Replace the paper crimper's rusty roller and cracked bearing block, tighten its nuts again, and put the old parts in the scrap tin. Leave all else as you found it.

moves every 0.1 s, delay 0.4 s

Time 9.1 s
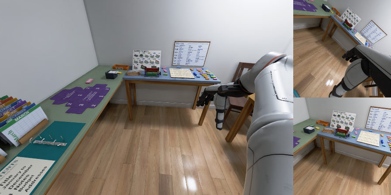C533 R576587355501600500489500599136t521485675i530648677m506649678r482650673l460647646e521537243

hold
Ri499500500m500498500
Ri497500500m500473498r500485502l500497502
Ri494500500m501437479r501441491l502469509
Ri493500499m502424446r502417458l509424494
Rm503447440r503432425l510415454
Rm502479459r502470436l506448436
Rl501487452
Rm500498491r501500492l500501482
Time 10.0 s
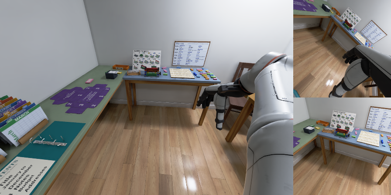C533 R576587355501600500489500599117t521484675i525648677m506598665r483605669l462624654e521537243

Ri500501500m500500493r501500497l501502492
R500500508t500506501i500496500
R499500520t500511501i500490500
R499500527500504500500t500513501i500488500
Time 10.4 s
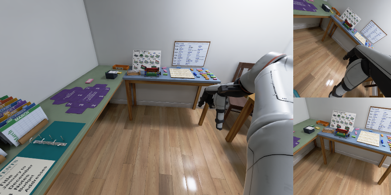C533 R576587355501600500489500599097t521484675i522643678m509562612r485557596l469554590e521537243

R499500527500511500500t500513500i500489500
R497501524501516500500t500512500i500488500
R494502523501518500500t500512500i500489500
R491503520501518499500t500513500i500489500
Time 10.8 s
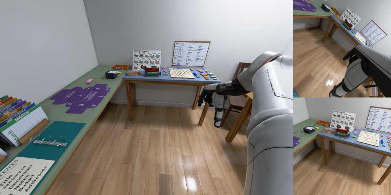C533 R575588362501600499491501600081t522495677i522633678m509562605r486557594l470556585e525536247

R489505518501519499500t500512500i500489500
R486507515501519499500t500511500i500488500
R484508513501519499500t500510500i500488500
R482509510501519500500t500510500i500488500
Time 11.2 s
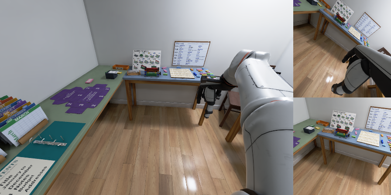C533 R574588372500600499514502599061t522509677i522620678m509562605r486557594l470556585e529535247

R481510508501518500500t500509500i500489500
R481511507500518500500t500510500i499494500
R481510507500518500500t500499500i499498500
R481510507500518500500t500513497i501484496m500500498r500501498l500500498
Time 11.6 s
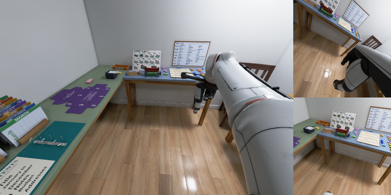C533 R567592378500600499541501591039t522523677i522605678m509562605r486557594l470556585e533535247

R481510507500518500500t500502500i500498500m500500501r500501500l500499500
R481511507500518500500t500503500m500500501
R481511507500518500500t500502500i500501500m500500501
R487507505500513500500t500501501i499503500
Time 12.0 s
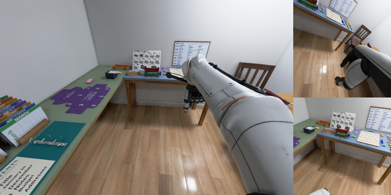C533 R559596381500600500565500576028t522531677i522597678m509562605r486557594l470556585e536535251

R494503502l500501500
Ri499504501
hold
hold
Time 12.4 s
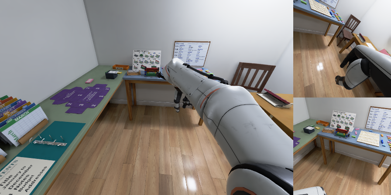C533 R551601384501600501583499556018t522537676i522592677m509562605r486557594l470555585e537534259

hold
hold
R501499499
hold
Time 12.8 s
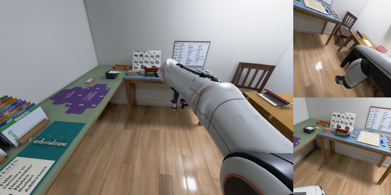C533 R550601385500600501584499554021t521536677i521596678m509562605r486558594l469556585e537534260

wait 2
B501500500
B505501499
B510502499
R500500500499500500500 B516503498
B521504497
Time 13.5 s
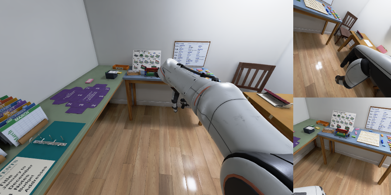C533 R550601385500600501584499554021t521536677i521596678m509562605r486558594l469556585e537534260

B525504497
B529505497
B534506496
B539507495
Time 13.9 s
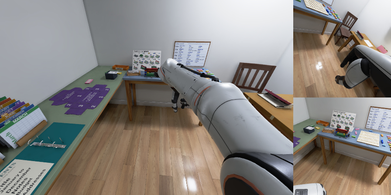C533 R550601384500600500584500554021t521536677i521596678m509562605r486558594l469556585e537534260

B544507494
B546508494
B550509494
B554509493
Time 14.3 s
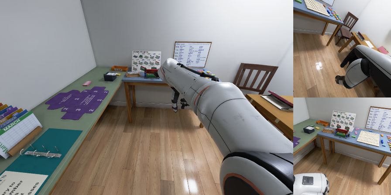C533 R550601385500600500584500554021t521536677i521596678m509562605r486558594l469556585e536534262

B558510492
B561510492
R500500500 B562510492
B566511492
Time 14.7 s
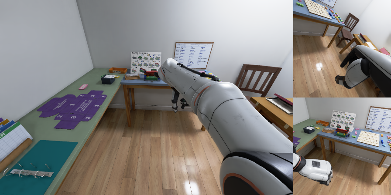C533 R550601385500600500584500554021t521536677i521596678m509562605r486558594l469556585e536534263

B567512492
B569512492
B570512491
B572512491
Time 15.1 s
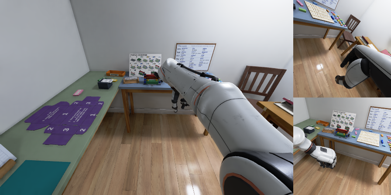C533 R550601384500600500584500554021t521536677i521596678m509562605r486558594l469556585e536534263

B573512491
B573512491
B573513490
B571512491
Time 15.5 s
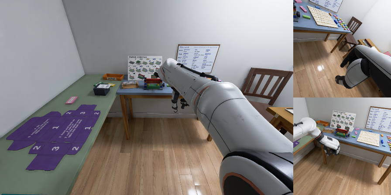C533 R550601385500600500584500554021t521536677i521596678m509562605r486558594l469556585e536534264

Rm499500500 B570512491
B570512491
Ri501500500 B568511491
B566511492
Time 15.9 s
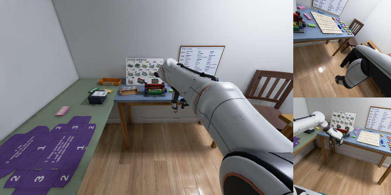C533 R550601384500600500584500554021t521536677i521596678m509562605r486558594l469556585e536534263

B565511492
B562511492
B559510492
B556509493
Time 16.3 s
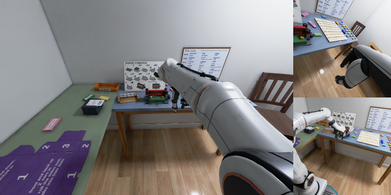C533 R550601385500600500584500554021t521536677i522596678m508562606r486558594l469556585e536534264

B553509494
B549509494
B546508494
B542507495
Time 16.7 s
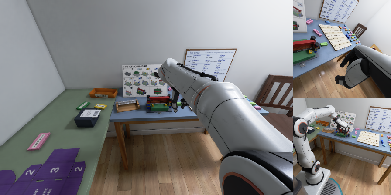C533 R550601384500600500584500554021t521536677i523596678m508562606r486558594l469556585e536534263

B537506495
B533506495
B528505496
B523504498
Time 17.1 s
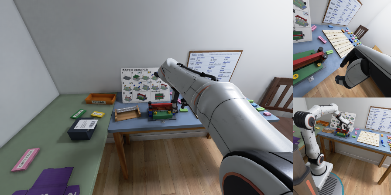C533 R550601384500600500584500554021t521536677i523596678m508562606r486558594l469556585e536534262

B518503498
B513503498
B509502499
hold
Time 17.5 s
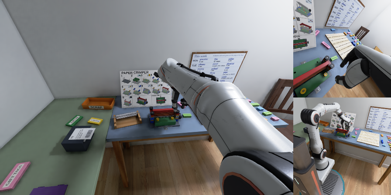C533 R550601384500600500584500554021t521536677i523596678m508562606r486558594l469556585e537534261

hold
hold
hold
hold
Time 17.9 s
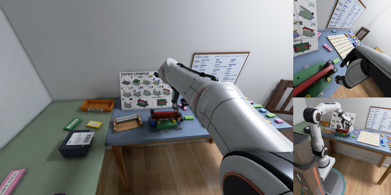C533 R550601384500600500584500554021t521536677i523596678m508562606r486558594l469556585e537534260

Rt507504500i507496500m499498489r499497492l501498493
hold
Ri506496500m499497490r500497492l501498494
Ri501498500m500497494r500499496
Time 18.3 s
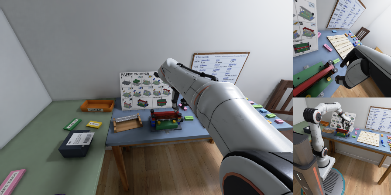C533 R550601384500600500584500554021t522536677i523596678m508562605r486557593l469556585e537534260

Rl501500499
hold
Rr500500499
hold
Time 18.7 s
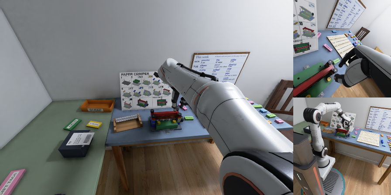C533 R550601384500600500584500554014t528540677i530591678m507558593r486554585l470553577e537534260

hold
R506508502
R511518504500501500500
R511524504
R509523503
R505519501
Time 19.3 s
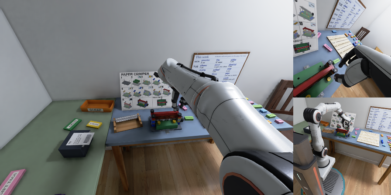C533 R551602385500600500584500554013t528540677i530591678m507557591r486554584l470554577e537534260

R502515500
R500507500
R500502499
hold
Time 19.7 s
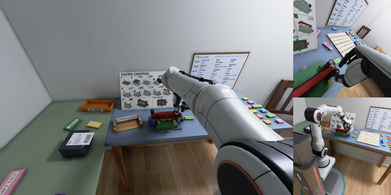C533 R555613386500600499585500553013t528540677i530591678m507557591r486554584l470554577e536534263

hold
R502499515
R505499524501501501500
R514501500t501501500
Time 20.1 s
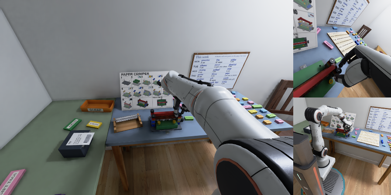C533 R555615386500600500585500553013t528540677i530591678m507557591r486554584l470554577e536534263

R520499470t502505499
R505499463t497512498
R484499475500500499500t489521495
R470499507t495509498
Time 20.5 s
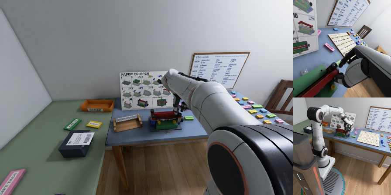C533 R557615390499600500585501553018t532535678i530591678m507557591r486554584l470554577e536534266

R474500532t499497501
R494501537t503491502i502495498
R519501522i501490497
R531499491t503496501i500497499
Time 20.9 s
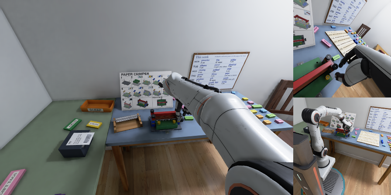C533 R553614383500600501585499552005t526550674i529596679m507557591r486554584l470554577e537534260

R527499468t508503500i499501500
R505499463t502510499
R483499476t494520496i500503501
R470499507t495510498
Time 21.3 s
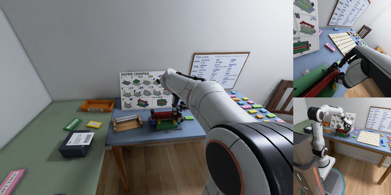C533 R557615390499600499585501553017t532535678i530588677m507557591r486554584l470554577e536534267

R474500532t496499500
R494501536t499493502i501494499
R519501521t500493501i500489497
R532499492t502496500i500497499
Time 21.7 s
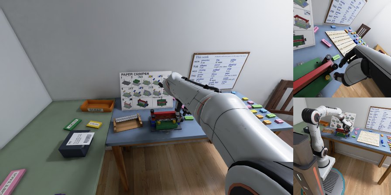C533 R551614385500600501585499552008t529548675i529599679m507557591r486554584l470554577e537534260

R527498468t507503499i500501500
R504499464t500510498i500504501
R483499475t492521496
R470499507t494510498
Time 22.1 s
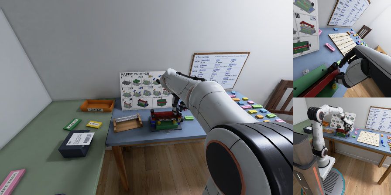C533 R557615390499600499585501553017t533534678i530587677m507557591r486554584l470554577e536534267

R473500532t497499501
R494501536t501493502i501495499
R519501521t501493502i500490499
R531499492t502496501i500497500
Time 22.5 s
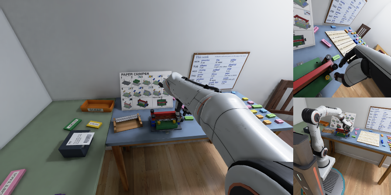C533 R553614383500600501585499552007t528549675i529596679m507557591r486554584l470554577e537534260

R527499468t507503499i500501500
R505499464t500510498
R482499477t492520495
R469499507t495509498i500501500
